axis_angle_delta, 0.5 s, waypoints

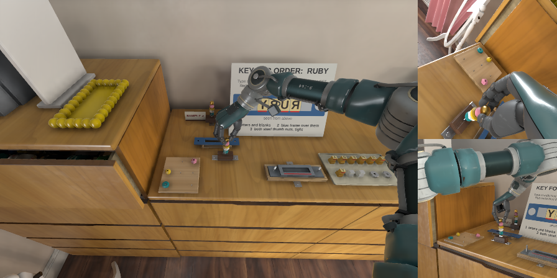R 559 -68 108, 1 0 -100, -29 96 0, 9, tips 15 35 124, 24 59 125, 6 59 125, -10 42 56, -22 42 51. Base. Head 0 46. Camera 136 -4 546, 70 0 -72, 0 -100 0

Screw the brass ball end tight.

position: 0.0 0.0 0.0; rotation: 0.02 -0.03 -1.00 17.3; gripper: 0.0; thumb: -0.1 1.0 -0.3; index: -0.1 -0.4 -0.1; middle: 0.0 -0.6 -0.2; ring: 0.0 0.1 -0.1; little: 0.1 -0.1 0.1
base: 0.0 0.0 0.0
